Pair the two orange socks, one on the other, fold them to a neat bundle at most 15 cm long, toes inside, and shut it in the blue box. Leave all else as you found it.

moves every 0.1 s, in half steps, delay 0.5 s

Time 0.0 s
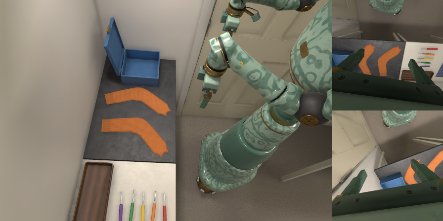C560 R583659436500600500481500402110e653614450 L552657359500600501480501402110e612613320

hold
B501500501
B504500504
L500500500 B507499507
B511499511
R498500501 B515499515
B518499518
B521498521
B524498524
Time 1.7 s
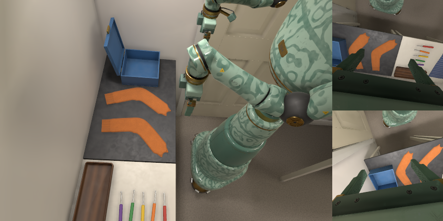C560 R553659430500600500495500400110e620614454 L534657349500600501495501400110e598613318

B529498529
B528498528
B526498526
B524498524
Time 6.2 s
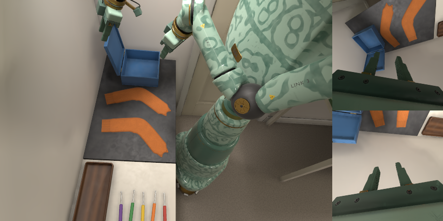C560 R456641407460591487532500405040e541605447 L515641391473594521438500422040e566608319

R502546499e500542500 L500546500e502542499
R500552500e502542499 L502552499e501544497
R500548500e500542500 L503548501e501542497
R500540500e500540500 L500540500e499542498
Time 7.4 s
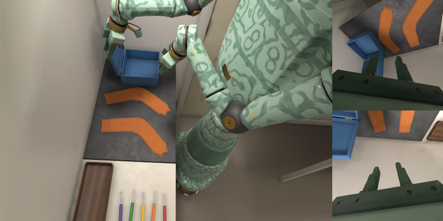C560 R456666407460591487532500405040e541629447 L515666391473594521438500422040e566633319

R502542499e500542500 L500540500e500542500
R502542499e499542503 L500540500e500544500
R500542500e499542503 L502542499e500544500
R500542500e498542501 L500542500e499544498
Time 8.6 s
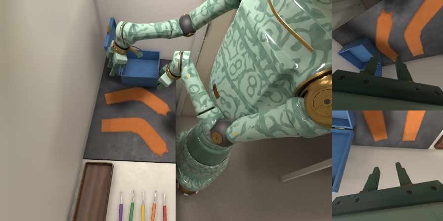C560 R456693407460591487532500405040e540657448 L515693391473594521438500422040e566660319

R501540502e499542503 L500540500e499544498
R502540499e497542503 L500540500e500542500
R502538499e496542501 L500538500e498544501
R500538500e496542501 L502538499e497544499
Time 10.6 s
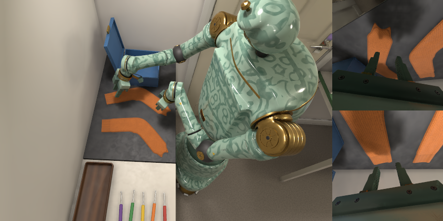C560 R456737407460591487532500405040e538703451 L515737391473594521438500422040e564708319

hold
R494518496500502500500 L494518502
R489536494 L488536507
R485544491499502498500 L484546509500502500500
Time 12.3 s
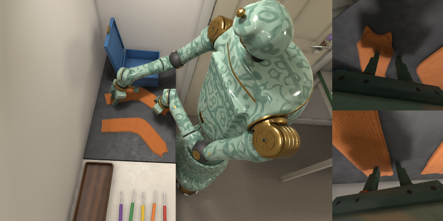C560 R450754404460591488530500405040e535705445 L511753395474594522437501423040e561708319

R499504507500500500490 L504506505498500501482
R497504510 L507508508
R498504512499500498490 L507508508500500500472
R496504512 L507506506e496498500
R496504512500500500494 L509506507497500499494e489496500
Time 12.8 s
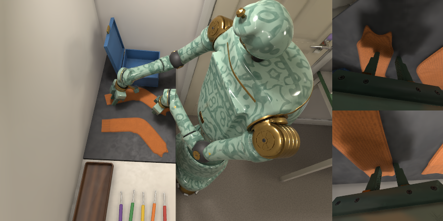C560 R450754404459590488529500404032e536705445 L511753395473594522437500422040e561708319

R497504514500500500494 L510506509497500499494e487494501
R497504514 L510506509e491494499
hold
R500504504
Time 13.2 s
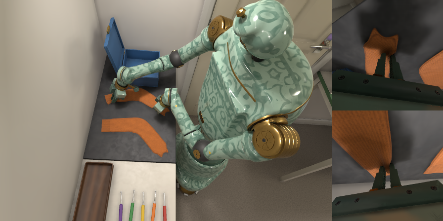C560 R449754406459590487529500404012e535705446 L512753397473594522437500422011e561708320

L503506501
hold
R501502502 L503504501
R501488502 L502490499
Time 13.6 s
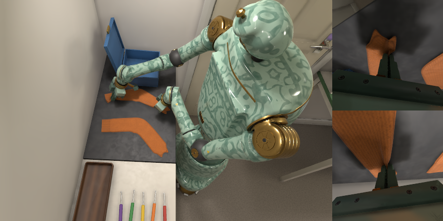C560 R449754408459590487529500404004e535704447 L513753398473594521437499422003e559707320

R501474502500502500500 L500476494500504500500
R503464503500510500500 L497466477502512499500
R510466503502516499500 L494468459502520499500
R512476502502520499500 L492476447499526498500
R510486504499522498500 L492484443499528498500
R510492504499520498500 L492490449499526498500
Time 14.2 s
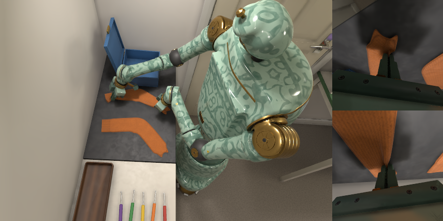C560 R449753409459590487529500404004e535704448 L514751398473594521437500422003e559707320

R510492503500516500500 L495494461499520498500
L495494478500512500500
hold
hold
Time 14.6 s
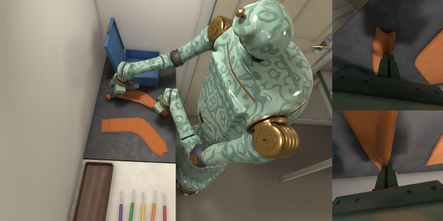C560 R450746409458591493517500401004e536705447 L512745389477594526425500434003e556707309

hold
hold
B500501500
B502509501
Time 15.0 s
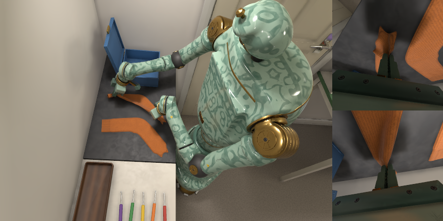C560 R452745410458591497508500400004e537706446 L511744382481594529418500443003e555706303

L502500499 B505523504
B509538506
B511548507
R500498496502502499500 B511552507
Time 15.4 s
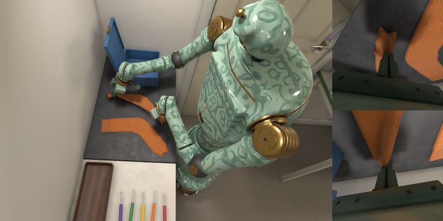C560 R452745410458591496508500400004e537706446 L511744382481594528418500443003e555706303

B510548507
B508538506
B505523504
hold
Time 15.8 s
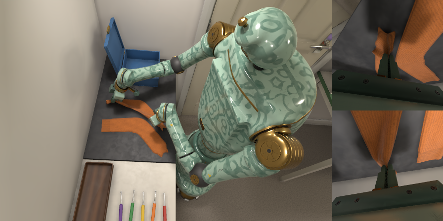C560 R451745393458591496509500400004e536706430 L510744366481594528419500442003e556706288

hold
hold
hold
hold
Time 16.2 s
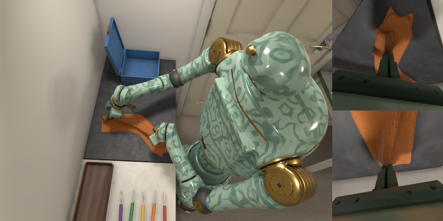C560 R450745373458591496510501401004e534706412 L510744347480594528419501441003e557706270

hold
hold
R499508487 L503506490500498500500
R498516473500498500500 L504514479500496500500
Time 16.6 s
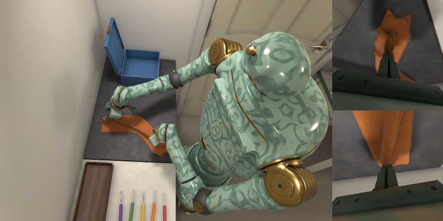C560 R450745374458591496510500401004e534706412 L510744348480594528419500441003e557706270

R495520465500496500500 L505520474500496500500
R495520467 L503520475500496500500
R498522475498498501500 L503520480
R501520480499498503512 L500520485500498500513
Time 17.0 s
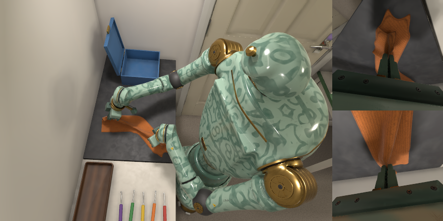C560 R450746373458591496510500401004e534706411 L511745347480594528420500440003e557706270

R500512485 L496514489
R502504484500500500514 L489506489498498501516
R501500482 L487500488
R503500481500500500514 L487498490500500500514
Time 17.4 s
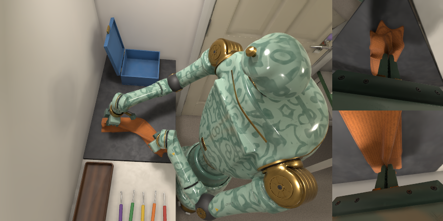C560 R449751366459591494513500401004e533706407 L511749342479594527421501438003e560707265

R504498483 L487498490
R503498486 L489500489
L493500494
R501500497
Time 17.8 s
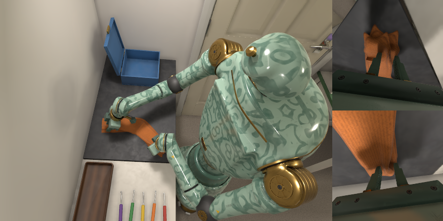C560 R449752362458591494513500401030e533707404 L509751340479594526422500437030e560707264

L500498500
hold
hold
hold
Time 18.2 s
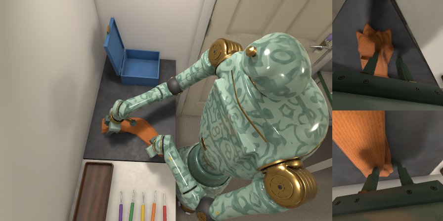C560 R450752359458591494513500401044e532707402 L507751338479594526422500437044e559706263

R504476499 L498478501501500502500
R510454498501496497500 L497454497503502501500
R530438490504492494500 L491438484505506502500
R555434482504486490500 L487436468509512505503
R578440473507480484500 L485440452511516506500
R592452467508476482503 L485450441516520507509
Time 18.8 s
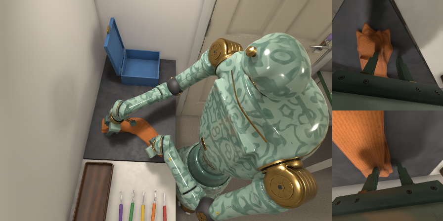C560 R450752359458591494513500401044e533707402 L507751338479594526422500437044e559706263

R602468465510476481500 L483456436516520507500
R606484464510476481500e540520456 L484460433516520507515
R608498463509476479500e550520454 L483464431516520507500
R606508464508476482505e559520448 L483468431516518507516
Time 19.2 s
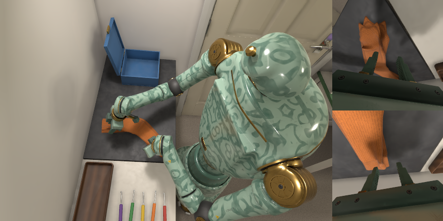C560 R458739357463593493520501402044e535709400 L505738333478592532418500442047e557703255

R593510469507480484500e563518447 L485474441513514506500
R577508471506484487500e518506501 L489478451511512506500
R573508473506484487500e456488567 L488478453509514505516
R585514475507482484500e432476583 L485476446510516504500
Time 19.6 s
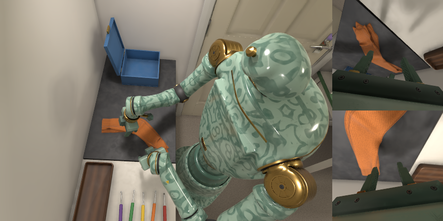C560 R480733350477597494538503407047e544713391 L501729319479586546411502455071e560698239

R597516474508482482504e433470564 L484474440513516506507
R587514476506484483500e444470538 L488476444511512506500
R565510485506488487500e460478518 L492482460509510505500
R534504493e477488507 L494492481
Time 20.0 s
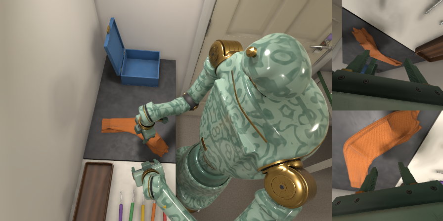C560 R498734343487599495551503414052e547714393 L498723306481580556406501466100e564694230

R513502499500498496500
R503500501
hold
R502502499
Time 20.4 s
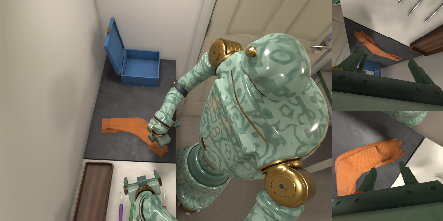C560 R516737337498600499561501421056e536709402 L495718295484575564403500476110e567691225

R507520495503498501500e510506494
R511538489506496504500e517510489
R511550489507494506500e516508491
R509554490507494506500e515508494
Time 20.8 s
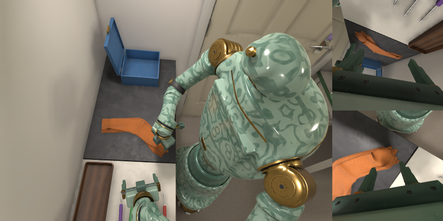C560 R518737337500600500562500422056e535708402 L495718293484574565403499478110e567691224

R505552496
R502544499
R501532502
R499520503498500501489
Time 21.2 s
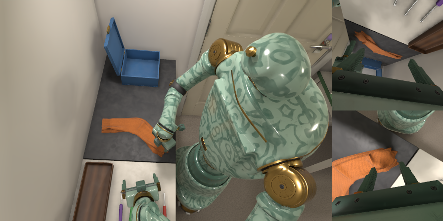C560 R520743335498600503564503423056e537710401 L495718293484574565403499477110e567691224

R496508506
R493506509500500500490
R490506513502500499490
R490506513500500500490
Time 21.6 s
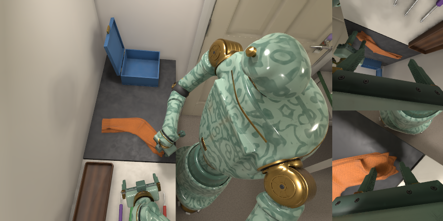C560 R521754335496600506566507425056e541711401 L495718293484574565403499477110e567691224

R487506516500500500490 L500498500
R488506518499502498490
R488506518499502498490
R489506515500500500490
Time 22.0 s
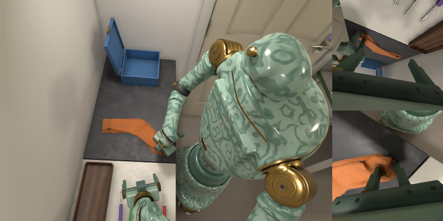C560 R520755336496600505566507425035e540711402 L495718293484574565403499477110e567691224

R494508511502500499493
R497508508502500499495
hold
hold
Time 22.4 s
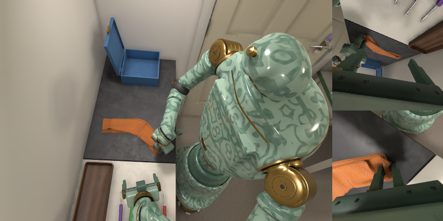C560 R517754338496600505565507424014e539710405 L495718293484574565403499477110e567691224

hold
hold
R496488506499490498490
R489468511499480498500
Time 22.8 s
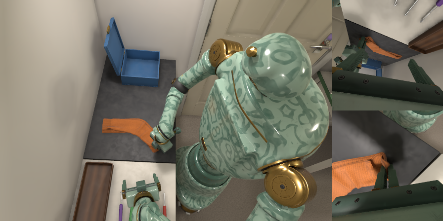C560 R516754340495600505566507425006e539710405 L495718293484574565403499477110e567690224

R476450516499472498500
R468440522499468498500
R457442528499466496500
R450452535500468496500
R441464541501468497500e458458536
R439474542499470498500
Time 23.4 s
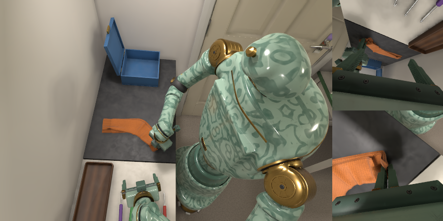C560 R515750341496600504573506431005e535708407 L495718293484574565403499477110e567691224

R437482543499470498500
R435492543499470498500
R434504544499468498500
R437516543497468499500
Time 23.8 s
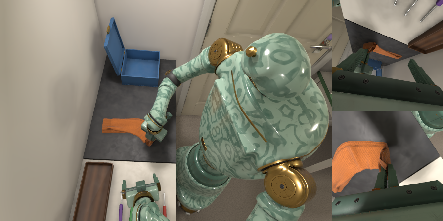C560 R505739347497600503587504451005e526700414 L495718293484574565403499477110e567690224

R443528540498466501500
R448538536500466500500
R461546526500466500500
R474548517500470500510
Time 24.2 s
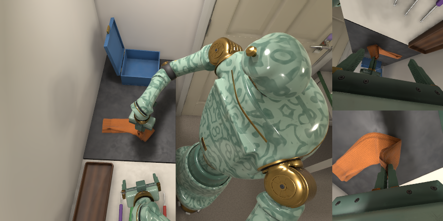C560 R490736357499600502596502472005e524696419 L495718293484574565403499477110e567690224

R482542509500476500504
R487530505498482501514
R489514500
R488504498500498500524
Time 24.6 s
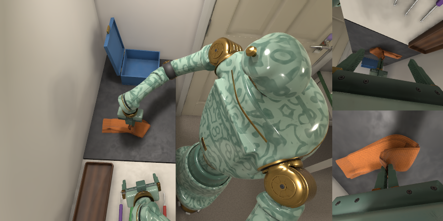C560 R478743365500600501600500496005e525697418 L495718293484574565403499477110e567690224

R488500498
R488500498
hold
hold
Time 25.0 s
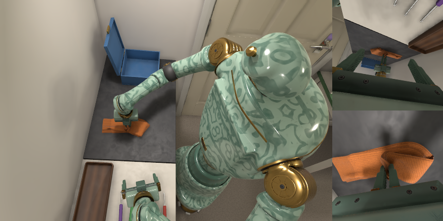C560 R474751367501600500599499512025e526699417 L495718293484574565403499477110e567690224

hold
hold
hold
hold
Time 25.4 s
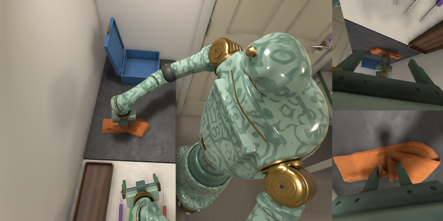C560 R472751366501600500599499512040e524698415 L495718293484574565403499477110e567690224

hold
R500498500
hold
R499484498
R497466499e494496500
R491448499
R483438496500500500506
R461444494
R435462494500498500506
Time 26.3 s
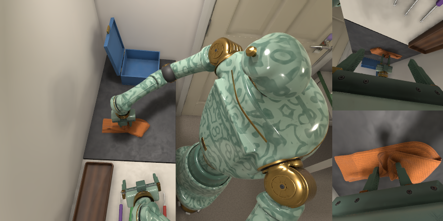C560 R472751366501600500599499512040e524698415 L495718293484574565403499477110e567690224

R420482494
R414496496499500503503
R428502497
R445502498
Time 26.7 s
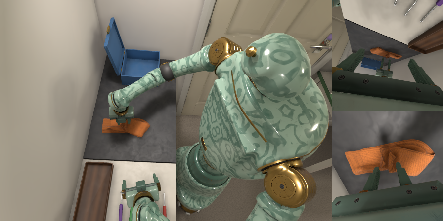C560 R469740366500600500599500512046e519694414 L495718293484574565403499477110e567690224

R470502499
hold
R498500501
hold
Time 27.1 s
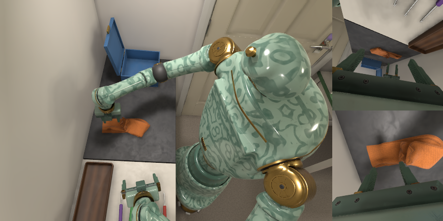C560 R452737365501600500599499512055e510687404 L495718293484574565403499477110e567690224

hold
R501520504501504497500
R502540510501508493500
R502552510501508491500
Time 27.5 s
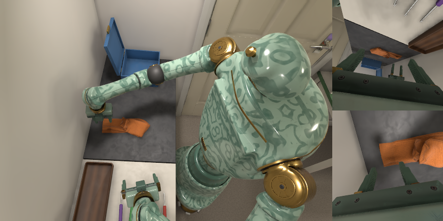C560 R446737364500600500599500512055e508685401 L495718293484574565403499477110e567690224

R501556508501508491500
R502552506500506496500
R503544503
R503532501
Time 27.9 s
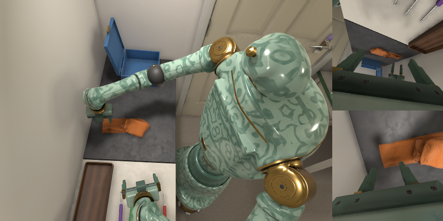C560 R446742365502600500600498510055e508685400 L495718293484574565403499477110e567691224

R504520500500500500489
R506510500
R512504502500500500483
R516502502
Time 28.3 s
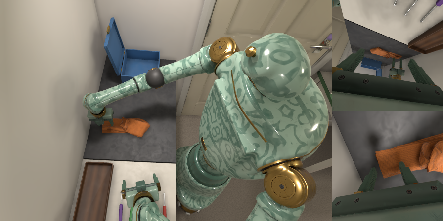C560 R447753367507600500600493506055e508686396 L495718293484574565403499477110e567690224

R519504503500500500490
R518504501500500500490
R520504503500500500490
R520504503500500500490
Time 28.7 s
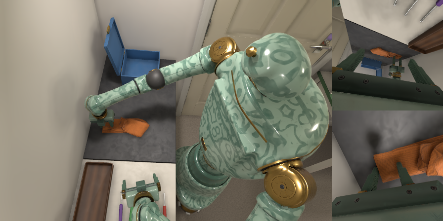C560 R448755367507600500600493506031e509686396 L495718293484574565403499477110e567690224

R520506503502500499494
R514504503502500499494
hold
hold
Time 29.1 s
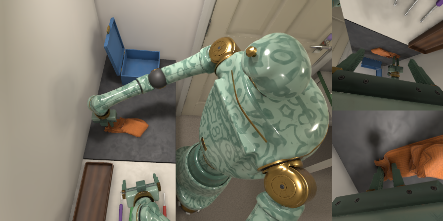C560 R451755367506600500600494506012e511689399 L495718293484574565403499477110e567691224

hold
hold
hold
hold
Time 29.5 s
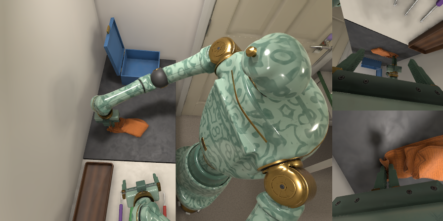C560 R453755367506600501600494506007e513691401 L495718293484574565403499477110e567691224

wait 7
R509484501500502506500
R517462500501504513500
R532444500500506517500
R549440498501506519500
R563446496501504519500
R572456497500504517500
R578466496500506517500e546518544
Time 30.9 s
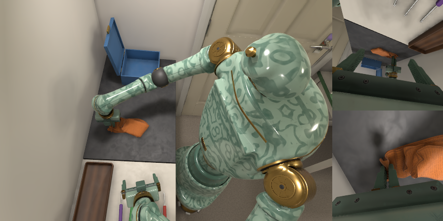C560 R455751367502600501600498504007e515693405 L495718293485574565403499478110e567691224

R580476496500506517500e547520537
R582488495500506517500e550518534
R583502497500506517500e553518530
R581518498501506519500
